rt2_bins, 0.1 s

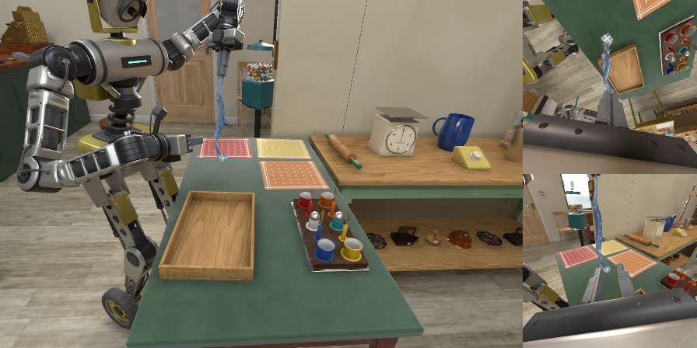R 404 -96 242, 4 98 -19, 97 1 23, 25. L 376 91 407, 9 -40 -91, 98 -15 16, 2. Base. Camera 909 -700 543, -38 80 -46, 89 45 4

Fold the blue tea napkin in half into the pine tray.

0 127 129 128 127 138 127 198 128 128 128 131 127 124 255 128 128 128
